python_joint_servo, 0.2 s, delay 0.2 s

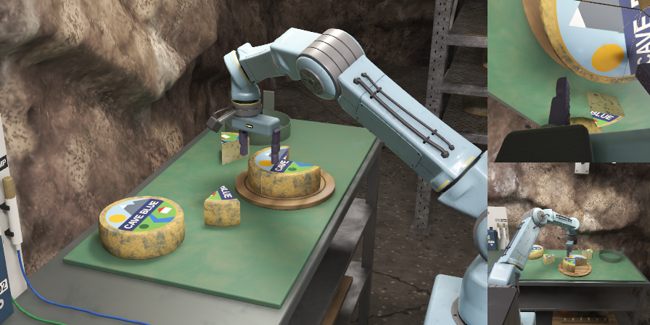R joints 10 54 -35 65 6 82 37, 635 -290 106, 0 1 -100, -97 25 0, 72. Torso joints 517. Camera 100 1099 733, 33 -85 -40, -93 -36 -1
arm.servo_j([0.182, 0.939, -0.610, 1.140, 0.109, 1.435, 0.642])
arm.gripper.move(0.072)
torso.move(0.517)

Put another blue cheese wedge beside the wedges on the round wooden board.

arm.servo_j([-0.032, 0.888, -0.674, 1.290, 0.180, 1.361, 0.884])
